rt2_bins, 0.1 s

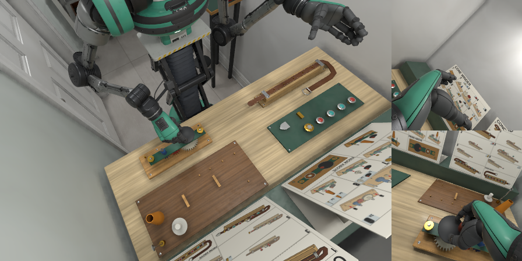R 375 -195 108, 3 34 -94, 100 -10 -1, 22, tips 15 21 125, 15 73 125, 6 43 75, -10 41 66, -21 39 60. L 484 260 392, 80 -60 -4, -60 -80 -3, 96, tips 15 12 123, 21 -106 124, 4 -106 125, -13 -107 122, -28 -104 102. Base. Camera 684 -247 770, -40 14 -91, 51 86 -9

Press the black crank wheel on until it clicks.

0 128 127 130 128 128 128 188 129 129 128 128 128 128 128 128 128 128 128 128 128 128 128 128 128 128 128 128 128 0 128 128 128 128 128 128 128 128 128 128 128 128 128 128 128 128 128 128
